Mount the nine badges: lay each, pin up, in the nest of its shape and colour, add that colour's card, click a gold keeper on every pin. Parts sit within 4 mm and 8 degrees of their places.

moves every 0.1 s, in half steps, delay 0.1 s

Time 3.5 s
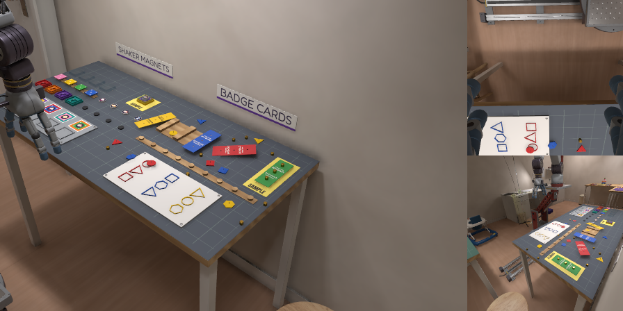C535 R381656472499600500421499561126t518426647i518574647m482574647r482426647e331515492

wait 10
B500498500
B500494500
B500487500
B500480501
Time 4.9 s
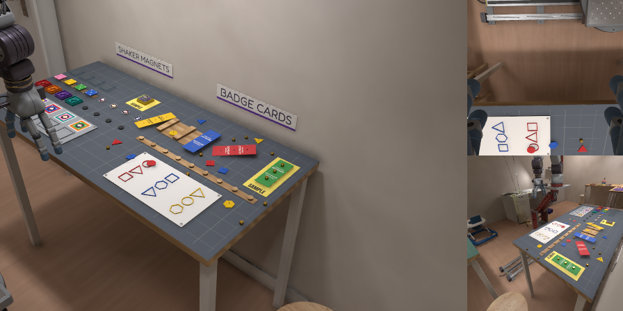C535 R383656471499600500421499561126t518426647i518574647m482574647r482426647e332515491

B500473501
B500466501
B499460500
B499455501
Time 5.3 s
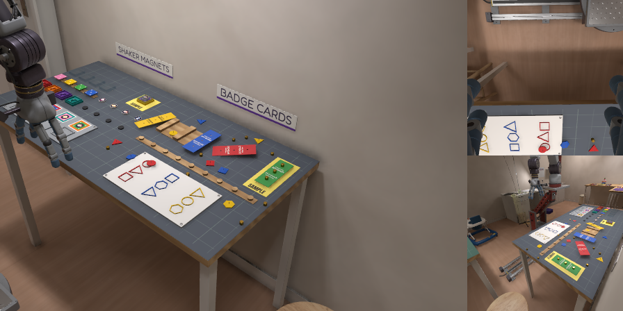C535 R392656464500600500421499561126t518426647i518574647m482574647r482426647e340515485

B500450501
B500445501
B499440501
B499436502
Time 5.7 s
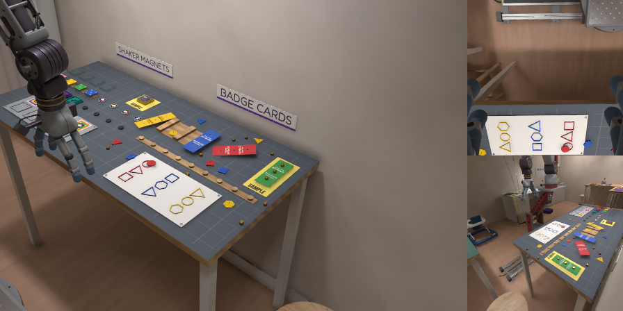C535 R409656450499600500421499561126t518426647i518574647m482574647r482426647e357515472

B499433502
B499431501
B499428501
B499426502
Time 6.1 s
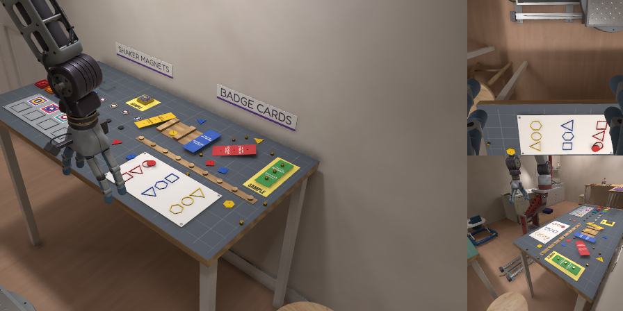C535 R432656433499600500421499561126t518426647i518574647m482574647r482426647e378515455

B499425502
B499425502
B498425501
B498425501
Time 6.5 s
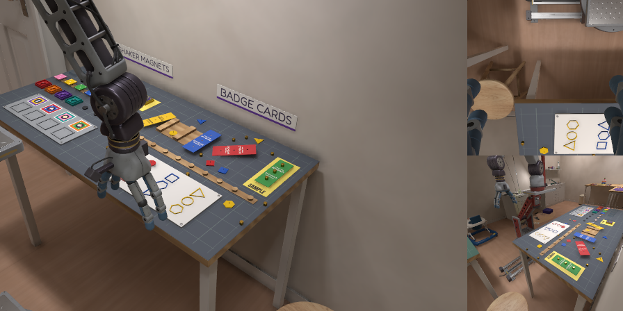C535 R457656415499600500420499560126t518426647i518574647m482574647r482426647e403515437

B499426502
B499428502
B498432502
B498435501
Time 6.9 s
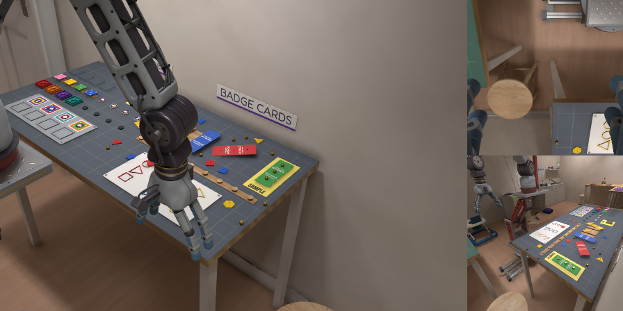C535 R481656396499600500420499560126t518426647i518574647m482574647r482426647e428515418

B498438501
B498442501
B499447501
B499453501
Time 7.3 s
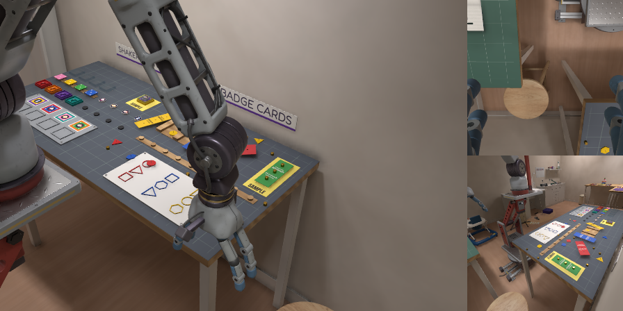C535 R501656381499600500420499560126t518426647i518574647m482574647r482426647e448515402

B499458501
B499463501
B499469501
B499476501
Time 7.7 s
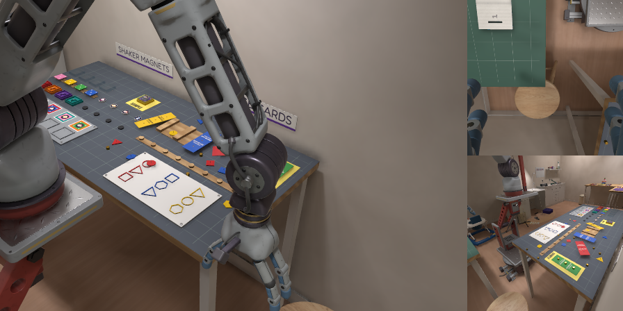C535 R515656371499600500420499559126t518426647i518574647m482574647r482426647e463515391

B499483500
B500490500
hold
hold
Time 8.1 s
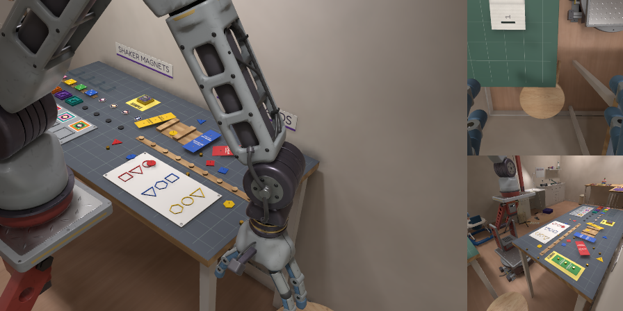C535 R520656367499600500420499559126t518426647i518574647m482574647r482426647e469515386

hold
hold
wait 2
R502508504e504508505
R504522505e510520511
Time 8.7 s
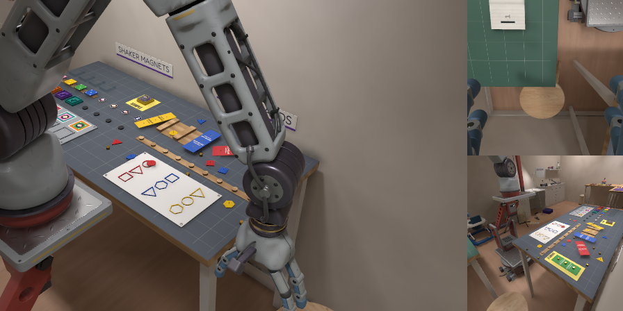C535 R520656367499600500420499559126t518426647i518574647m482574647r482426647e469515386

R505538508e514534516
R502548504e517542515
R502554501e519546512
R501548498e514544511
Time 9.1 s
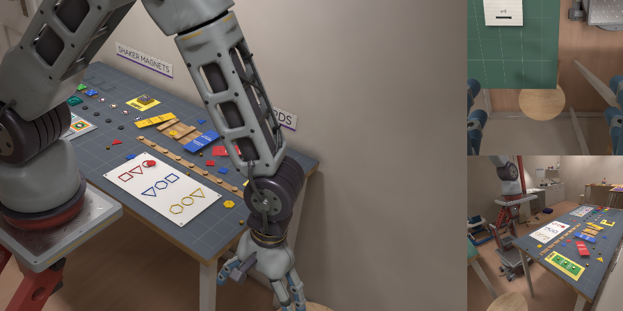C535 R521664369499600500419499559126t518426647i518574647m482574647r482426647e472521389

R499542497e509540513
R498540499e506538513
R498540499e507540511
R498542499e508540510
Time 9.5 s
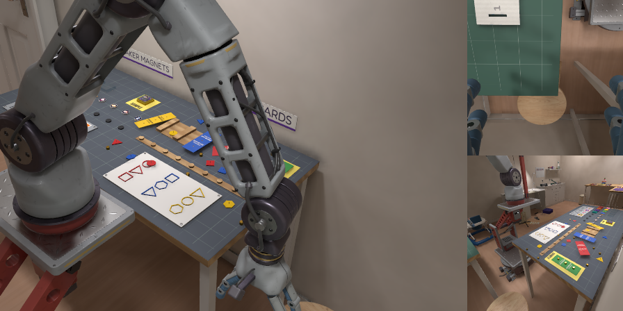C535 R521674368500600500420499559126t518426647i518574647m482574647r482426647e474530391

R499542497e508540510
R499540497e507540511
R498540499497500501500e506540513
R502540504e508540514
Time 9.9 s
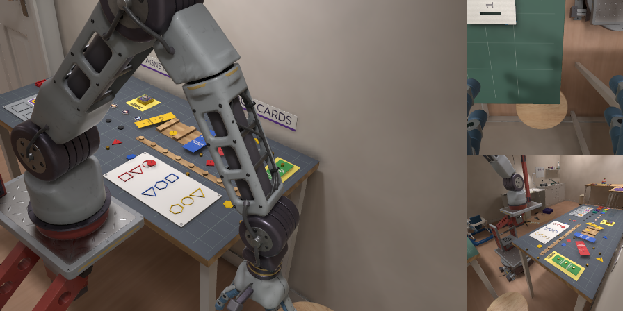C535 R521683368499600500420499559126t518426647i518574647m482574647r482426647e476539393

R506532509e506536518
R505518508e500524514
hold
hold
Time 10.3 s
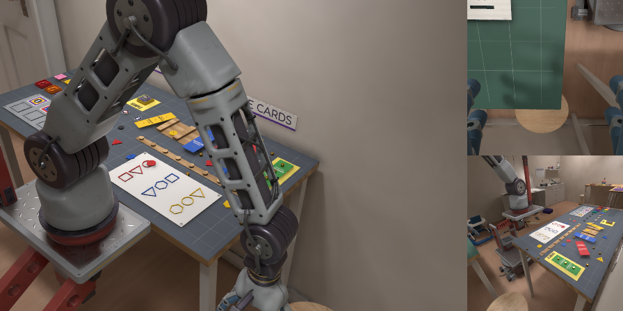C535 R521688369499600499419500559126t518426647i518574647m482574647r482426647e477546396

hold
R502502501
hold
R500496500t500503500i500497500m500497500r500503500
R500486500t500507500i500493500m500493500r500507500
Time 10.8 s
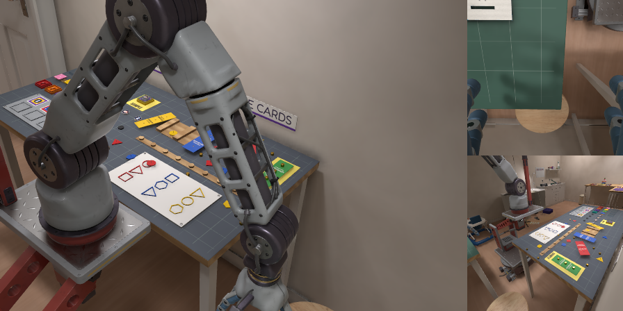C535 R521688369499600499420500559126t518426647i518574647m482574647r482426647e477546396

R500478512t500510500i500491500m500491500r500509500
R503474530t500510500i500490500m500490500r500510500
R506476558503502499500t500509500i500490500m500490500r500510500
R508484585t500507500i500489500m500489500r500511500
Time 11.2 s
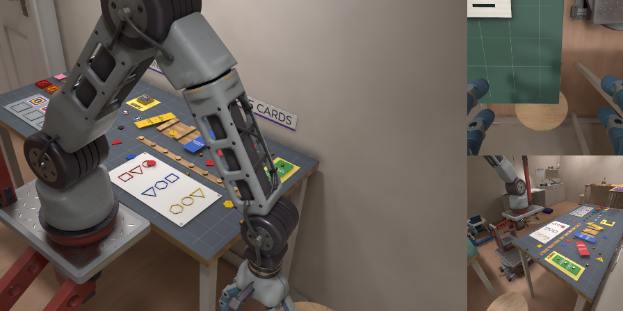C535 R522684372499600499420500559111t518437647i518564647m482564647r482436647e474543399

R508492604503500499500t500505500i500489500m500489500r500511500
R508496611504500498500t500505500i500489500m500489500r500511500
R508498611504502498500t500506499i500489498m500489498r500511498
R508500611504502498500t500507500i500489494m500489494r500511494
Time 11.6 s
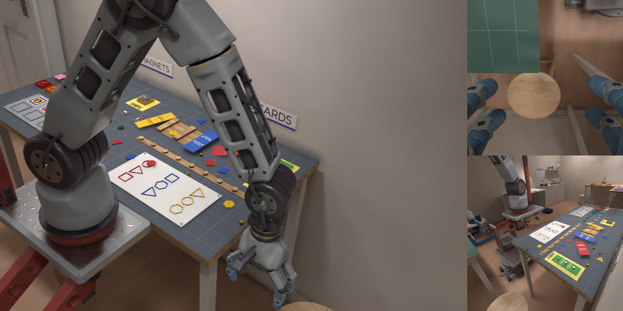C535 R523681392500600501420500560089t518445647i518550647m482550647r482450647e473540410

R510500612504502498500t500508500i500489490m500489490r500511490
R510500612504500498500t500509498i500490487m500490487r500510487
R510500612504500498500t500509493i500490489m500490489r500510489
R508500611504500498500t500509490i500490493m500490493r500510493
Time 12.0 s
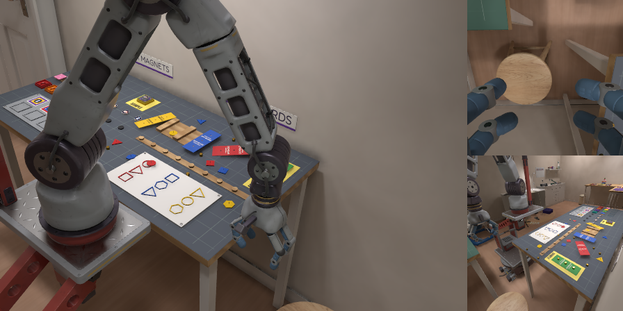C535 R525681416502600502421500561064t518455646i518535637m482535637r482465637e473538421

R508500611506502499500t500509488i500490498m500490498r500510498
R508500611506502499500t500509490i500490499m500490499r500510499
R511500611505502496500t500509494i500490500m500490500r500510500
R510500612505500496500t500507498i500495500m500495500r500505500
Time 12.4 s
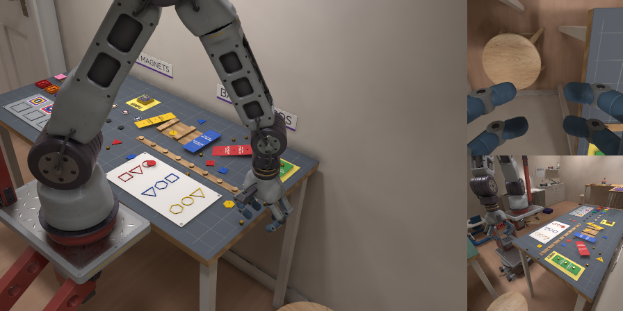C535 R527681439503600505421500562040t518468633i518523631m482523631r482477631e474538433

R508500611t500506499i500495500m500495500r500505500
R508498611504500498500t500505500i500496500m500496500r500504500
R509500610504502498500t500506500i500496500m500496500r500504500
R508502611506502499500t500506500
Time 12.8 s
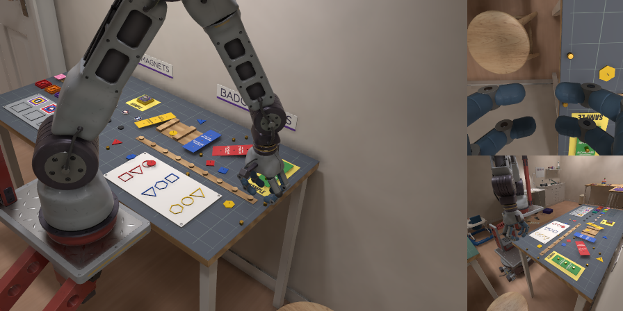C535 R528681463505600506422500562024t518476630i518516631m482516631r482484631e474540444

R508504611t500506500
R508504611504500498500t500505500
R508506611504500498500t500501500i500499500m500499500r500501500
R509508610505502496500t500503498i500494497m500494497r500506497
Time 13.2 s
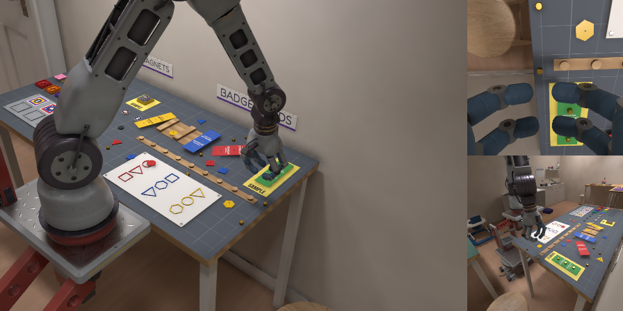C535 R530682486506599508422500563015t518483631i518514631m482514631r482486631e475543456

R509510610t500501500i500501500m500501500r500499500
R508512611504500498500t500502500i500501500m500501500r500499500
R508514611504500498500t500501501
R509516610504502498500i500501501m500501501r500499501
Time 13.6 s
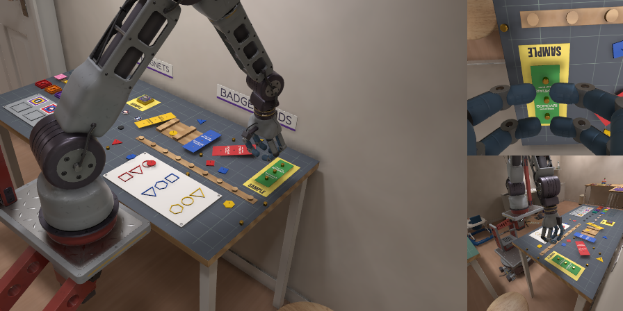C535 R532684510508599510423500563012t518485630i518513630m482513630r482487630e477549468

R509518610504502498500
R509520610504500498500
R509524607504500498500
R509526607504500498500
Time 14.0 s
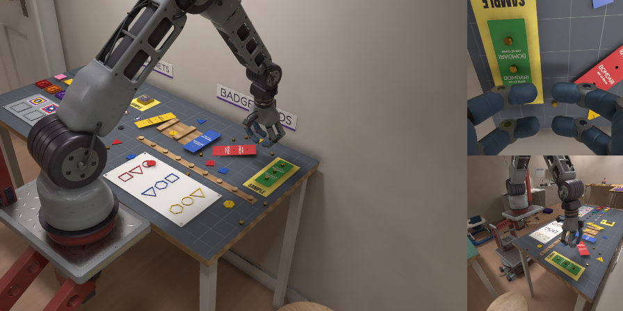C535 R534688533510599512423500564012t518486631i518514631m482514631r482486631e478558481

R507530606504502498500
R507534606505502496500
R508538600
R508540592504500498500
